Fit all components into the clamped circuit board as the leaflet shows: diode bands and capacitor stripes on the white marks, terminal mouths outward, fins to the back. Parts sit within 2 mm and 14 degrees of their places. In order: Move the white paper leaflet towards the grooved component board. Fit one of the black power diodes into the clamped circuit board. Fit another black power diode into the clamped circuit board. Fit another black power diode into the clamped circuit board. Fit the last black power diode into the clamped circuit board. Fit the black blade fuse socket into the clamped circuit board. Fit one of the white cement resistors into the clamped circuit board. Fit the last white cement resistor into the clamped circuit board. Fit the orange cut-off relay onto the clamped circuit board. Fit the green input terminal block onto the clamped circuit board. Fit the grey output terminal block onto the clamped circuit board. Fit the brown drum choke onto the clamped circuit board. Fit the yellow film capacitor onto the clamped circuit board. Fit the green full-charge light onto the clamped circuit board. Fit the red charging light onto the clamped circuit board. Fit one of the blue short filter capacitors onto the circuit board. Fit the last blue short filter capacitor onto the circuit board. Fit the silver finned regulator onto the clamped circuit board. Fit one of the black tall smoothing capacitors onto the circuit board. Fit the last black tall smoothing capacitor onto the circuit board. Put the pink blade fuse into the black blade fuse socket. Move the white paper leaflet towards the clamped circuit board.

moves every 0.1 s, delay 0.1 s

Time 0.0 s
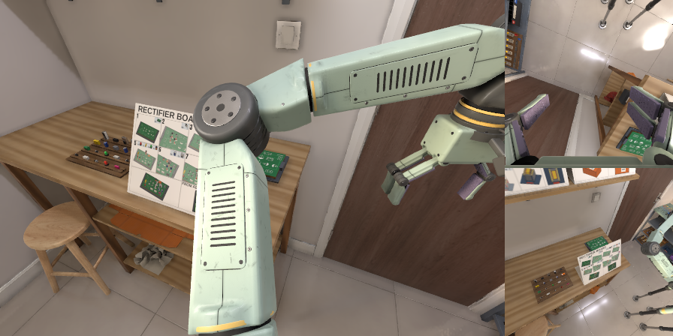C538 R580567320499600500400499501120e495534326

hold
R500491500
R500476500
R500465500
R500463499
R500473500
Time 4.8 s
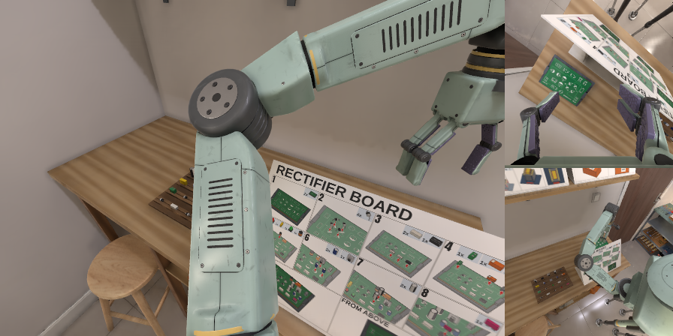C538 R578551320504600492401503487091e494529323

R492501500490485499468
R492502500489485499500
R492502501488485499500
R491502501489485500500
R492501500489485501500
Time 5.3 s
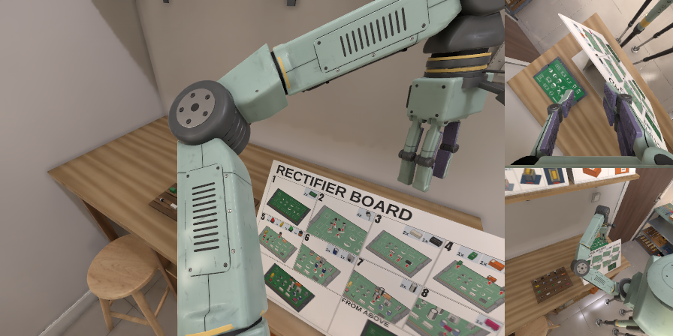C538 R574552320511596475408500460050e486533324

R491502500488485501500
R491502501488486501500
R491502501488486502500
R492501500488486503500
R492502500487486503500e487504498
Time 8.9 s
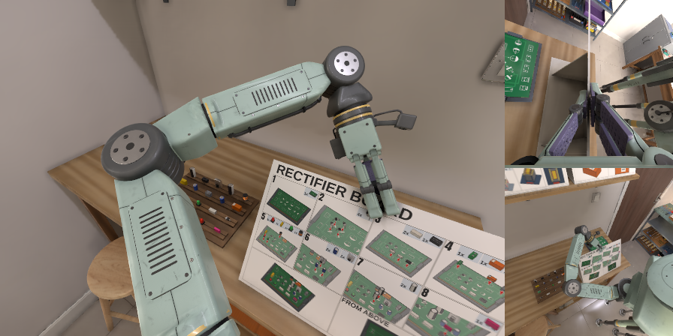C538 R558567314528571435455450426002e460548320

hold
R500491500
R498481501500499500500
R490472504500494501500
R480467508499488500500
R473467511500484500500
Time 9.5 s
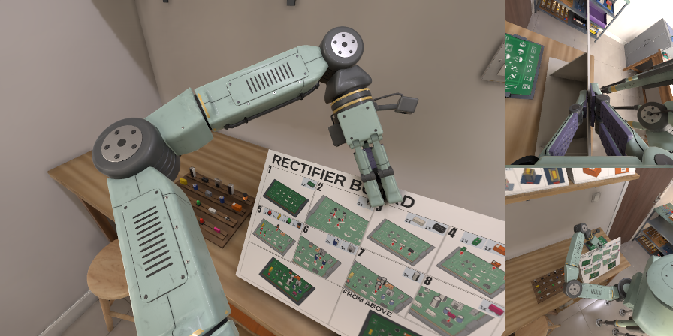C538 R555559315531572438460450423002e459545319

R470469512500482500500e470486471
R470477513499482500500e470489469
R470484514499481500500
R470492515499481500500
R471497514500481500500e473508475
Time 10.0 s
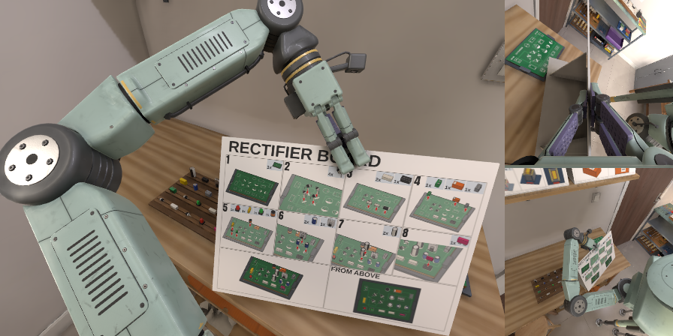C538 R540546322551571452488450414002e443539304

R473500514499481500500e475515479
R473500515499481501500e478511478
R474499516499481500500e480504473
R475499515499482500500e482500471
R476500516499481500500
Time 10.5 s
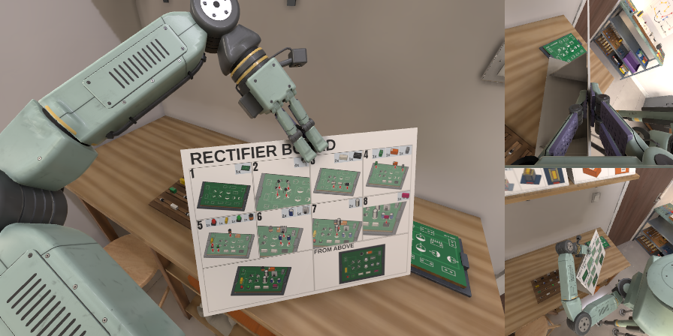C538 R525546330565571472518450415002e430543290

R477499516499481501500
R478499516500481500500
R479499516500481500500
R479499517499481500500
R480499517499481500500
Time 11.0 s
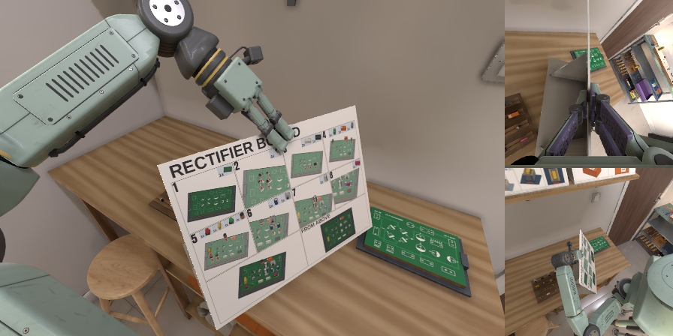C538 R514547338570571496547450427002e424542275

R482499518500481500500
R483500518500480500500e495502484
R484499517499481500500e496502487
R485499518499481500500e498497486
R486499519500481500500e498498490
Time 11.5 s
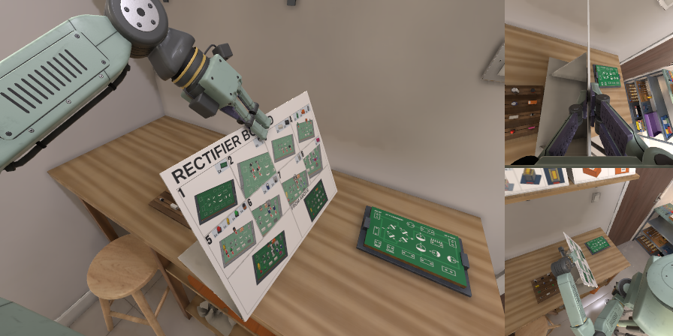C538 R505546348567571521569450448002e421541265

R488499517500482500500e498500492
R492499511499489500500
R497499504499496500500
hold
hold
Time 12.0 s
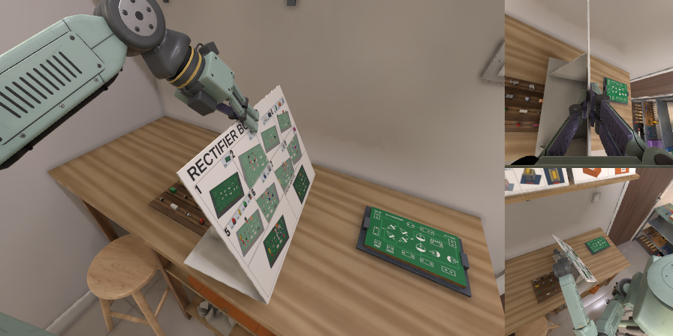C538 R500546354561572534579450464002e421539262

R500500499500500499500
hold
R498499504500496499500
R494499512500488499500e500499498
R491499518500482500500e500501502
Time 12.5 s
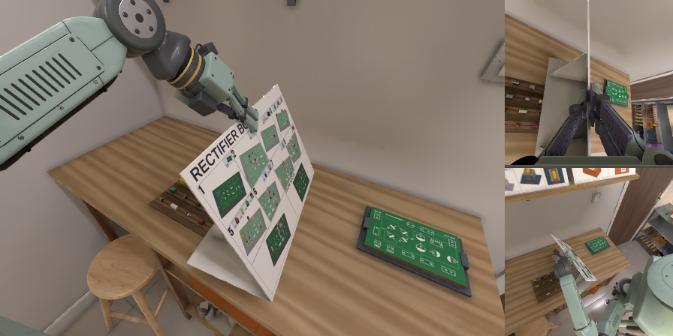C538 R500547355560571537580450468002e421539261

R491499520500481500500e500501504
R493499520500481499500e502498505
R494499520500481499500e503497507
R494499521499481500500e504498512
R495499522499481500500e505498517
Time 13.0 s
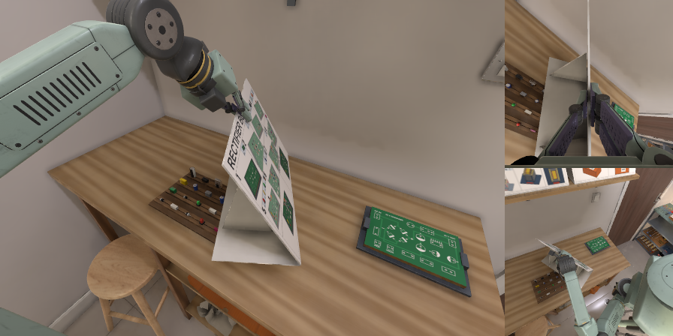C538 R496547365544571555586450495002e422538262

R497499522500481499500e505500520
R499499522500481499500e506501522
R500499522500481499500e509501527
R501499523500481499500e511501530
R502499524500481499500e513501533
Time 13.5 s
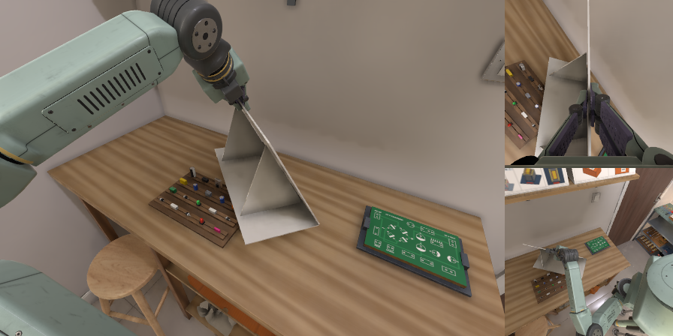C538 R495546377522571566583450526002e425537273

R503500525500481500500e516502536
R504500525500481500500e519504539
R505499525500481499500e522506540
R506508524500482499500e522512540
R507524522500484499500e519520537
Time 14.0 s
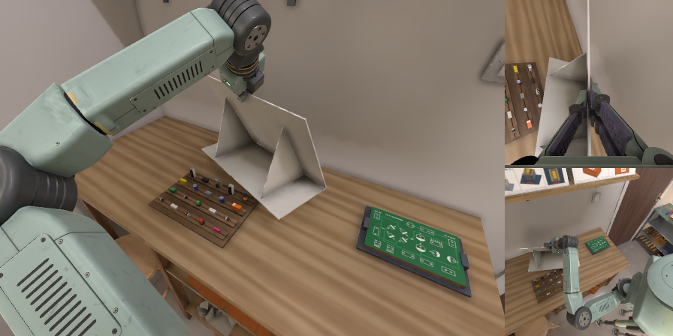C538 R496546390497571570569450553002e434538293

R508533521500485499500e517516529
R508532522499485499500e519508524
R508524521500486500500
R509519521500486500500
R506514515500490500500
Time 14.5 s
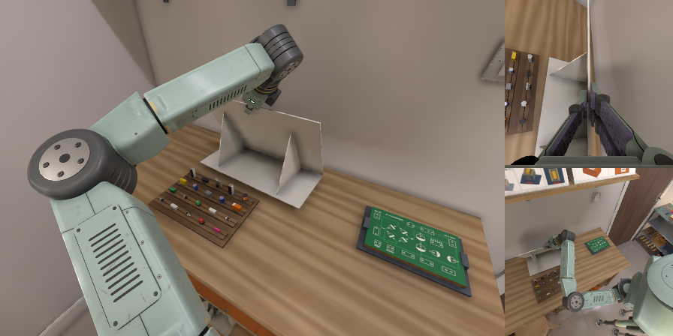C538 R500561403475571566548450572002e446544308

R503512507
R500511500
R500508499
R501504500500500499500
hold
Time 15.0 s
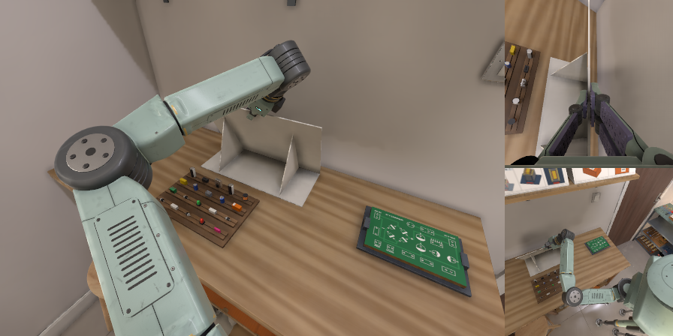C538 R502567406470571564544450575002e450545313

hold
hold
R500501500500500499514
hold
hold
hold
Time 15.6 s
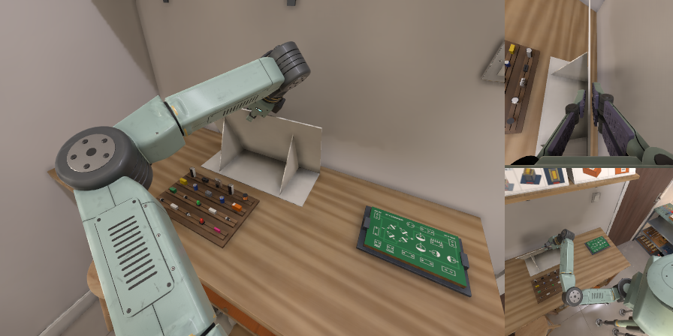C538 R502567406471571564543450575015e450545313

hold
hold
R498495497500500500525
R496487493
R491478487498500500500
R485473482496501499500
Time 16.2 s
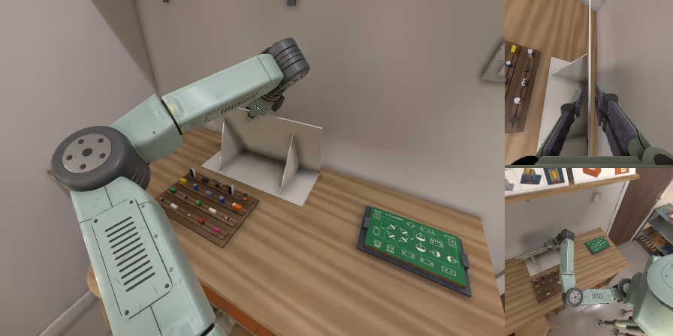C538 R501565405471571564543450575024e449544312

R477476479491502498500
R469486479486502496500
R466498480483503495540
R464505479481503494540
R464512479481504494540
